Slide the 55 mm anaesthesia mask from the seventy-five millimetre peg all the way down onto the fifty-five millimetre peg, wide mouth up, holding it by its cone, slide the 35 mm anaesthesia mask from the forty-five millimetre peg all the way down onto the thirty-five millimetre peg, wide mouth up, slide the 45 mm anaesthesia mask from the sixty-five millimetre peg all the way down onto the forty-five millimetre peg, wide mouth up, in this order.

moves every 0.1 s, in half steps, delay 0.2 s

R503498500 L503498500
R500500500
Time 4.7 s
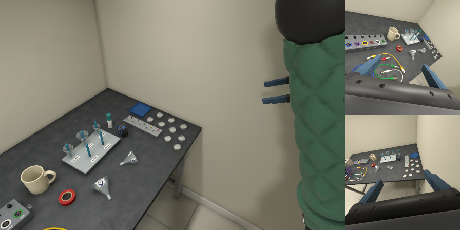C540 R591599408419549534538498593110e551509323 L416638278486552584590471533110e461698151

R494502500500498500500
R477506501500492497500
R454512503500488497500
R429522504500482494500
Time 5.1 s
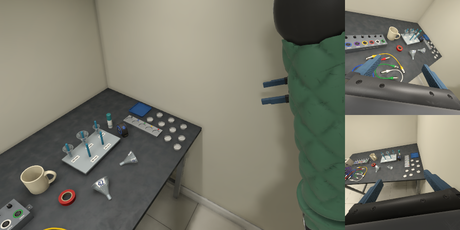C540 R589600408419549532536498593110e551510323 L416638278486552584590471533110e461698151

R410528504499478493500
R402530503499476493500e439536485
R402532503500476494500e440536483
R400532505502476493500e439542485 L504494499
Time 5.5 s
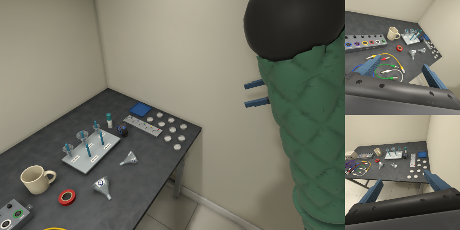C540 R572605409418553520522497597110e541515321 L416639278486552584590471533110e461698151

R403530505500476494500
R400532505500478494500
R402534506500480494500e469522482
R399532506500480494500e487508482
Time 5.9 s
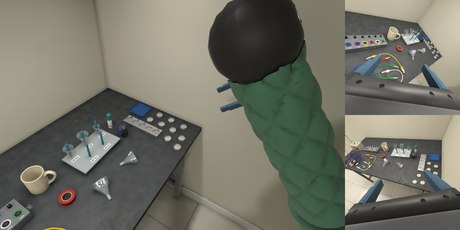C540 R550612410418558505504496600110e530522318 L416638278486552584590471533110e461698151

R405528506500480494495e474520488
R403530508500482494500e455538494
R400532507500482494490e449546497
R400534507502482496500e451546498
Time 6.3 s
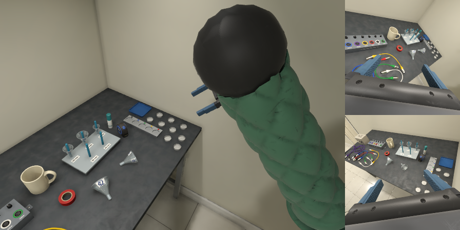C540 R527620411422562493488496599108e525526315 L416638277486552584590471533110e461698151

R403534508500484497495e455546500
R404532509500486497500e456546501
R403532510502486496496e456548504
R403530510500486497500e458548507
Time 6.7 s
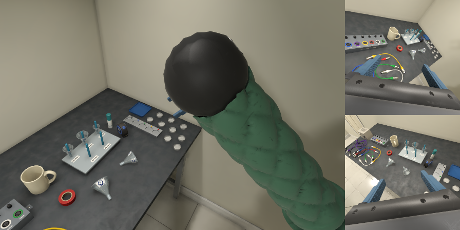C540 R504628412426565483475497597095e516534314 L416638278486552584590471533110e461698151

R402532509500488497495e460550509
R402536509500488497500e460552511
R402534509500490497495e462552514
R401534512500490497500e462554517
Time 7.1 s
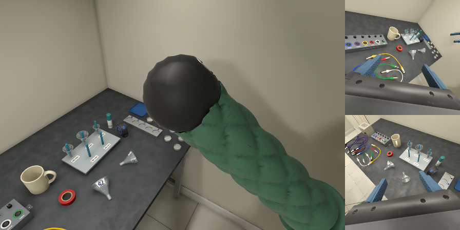C540 R482636414430567475465498594086e508543315 L416638277486552584590471533110e461698151

R403534510500490497495e465554520
R403534510502492499500e466556522
R401536512502492499495e466560525
R406536511502494499500e468560530
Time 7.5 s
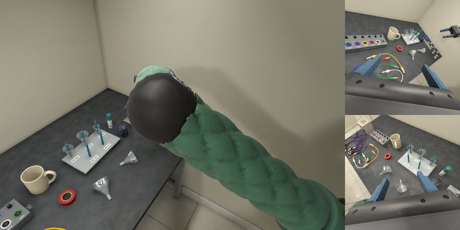C540 R459645416434569469457499590076e501552317 L416638277486552584590471533110e461698151

R404538512500494500500e469562532
R404538512500494500500e472564535
R406538513500496500500e473566536
R404540512502496499500e473572539
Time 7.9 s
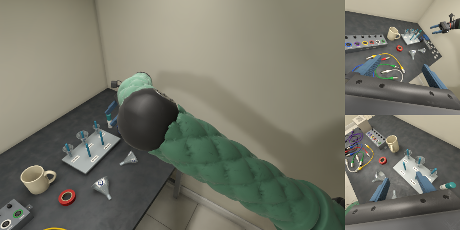C540 R437654418437570466452500588071e496563322 L416638277486552584590471533110e461698151

R407542512e476574542
R410546512501500502500e477578547
R413550513501500502500e478582548
R425548512501500502500
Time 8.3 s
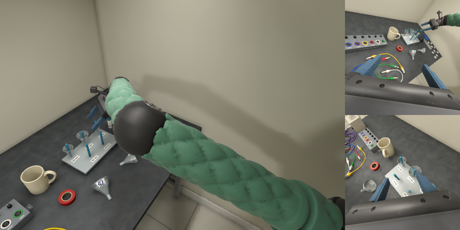C540 R416664420440571464449500586071e491575328 L416638277486552584590471533110e461698151

R443548510
R468536509e483576523
R488518505e484564509
R501506502e489544509
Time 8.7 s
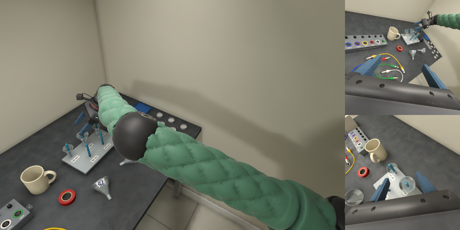C540 R400675421440571463448500586071e488588335 L416638278486552584590471533110e461698150

R504498502500500500500
hold
R503498503
hold
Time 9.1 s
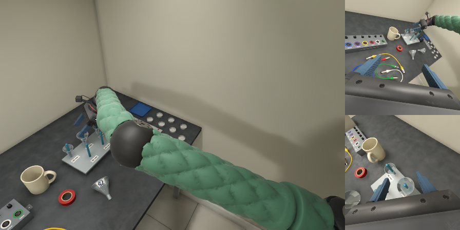C540 R399677421440571463448500586071e486594334 L416638277486552584590471533110e461698150

hold
hold
hold
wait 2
R506494500
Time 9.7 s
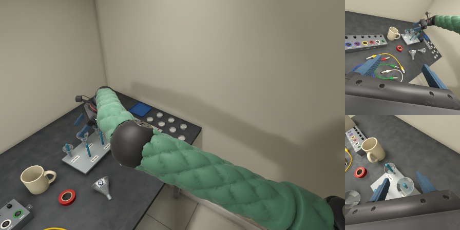C540 R399677422440571463448500586071e486594334 L416638277486552584590471533110e461698150

hold
R504496502
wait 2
R504502502
R503510503
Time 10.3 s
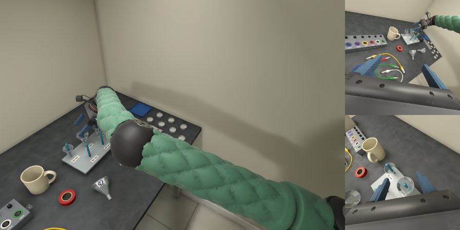C540 R400677422440571463448500586071e486594334 L416638277486552584590471533110e461698150

R503528503
R501544502
R501554502
R501548502e497546524
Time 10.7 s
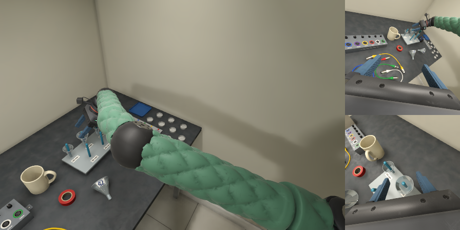C540 R400681422440571463448500586071e485596335 L416638277486552584590471533110e461698150

R504534499
R504514499
hold
R503498500
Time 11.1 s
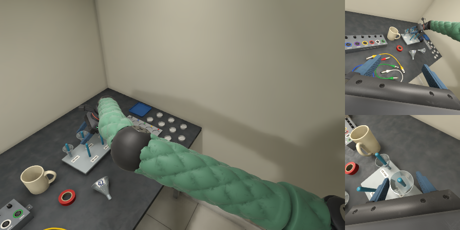C540 R399691422440571463448500586071e484602336 L416638278486552584590471533110e461698150

R503498500501500502480
hold
hold
hold
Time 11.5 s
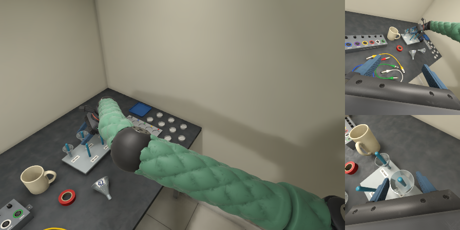C540 R400691422439571464448500586071e484602336 L416638277486552584590471533110e461698150

hold
hold
R501498502500500500495
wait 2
R504490502
